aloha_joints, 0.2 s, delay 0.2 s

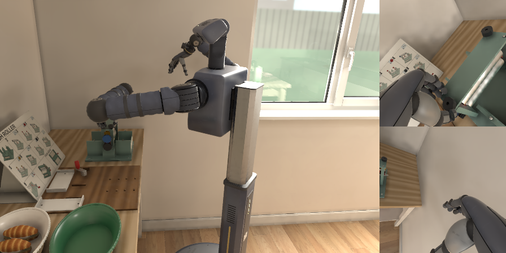R joints 80 73 -42 120 -100 98 -139, 455 -337 417, 0 0 -100, 100 0 0, 96, tips 15 -12 123, 21 106 124, 4 106 125, -13 107 122, -28 104 102. L joints 78 39 -84 109 44 -89 86, 565 148 197, 0 0 -100, -96 -29 0, 35, tips 21 -19 125, 21 -69 125, 4 -69 126, -12 -70 122, -28 -72 110. Torso joints 818. Base. Camera -500 1187 731, 46 -82 -34, -86 -50 4
[1.368, 0.676, -1.464, 1.904, 0.770, -1.562, 1.503, 0.36, 0.021, -0.019, 0.125, 0.021, -0.069, 0.125, 0.004, -0.069, 0.126, -0.012, -0.070, 0.122, -0.028, -0.072, 0.110, 1.390, 1.282, -0.733, 2.100, -1.738, 1.704, -2.429, 1.00, 0.015, -0.012, 0.123, 0.021, 0.106, 0.124, 0.004, 0.106, 0.125, -0.013, 0.107, 0.122, -0.028, 0.104, 0.102, 0.818, 0.000, 0.000, 0.000]

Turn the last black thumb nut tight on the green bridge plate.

[1.379, 0.623, -1.487, 1.949, 0.765, -1.627, 1.583, 0.30, 0.015, -0.024, 0.124, 0.021, -0.069, 0.125, 0.004, -0.069, 0.125, -0.012, -0.069, 0.122, -0.028, -0.072, 0.110, 1.387, 1.289, -0.732, 2.095, -1.735, 1.699, -2.436, 1.00, 0.015, -0.012, 0.123, 0.021, 0.106, 0.124, 0.004, 0.106, 0.125, -0.013, 0.107, 0.122, -0.028, 0.104, 0.102, 0.817, 0.000, 0.000, 0.002]
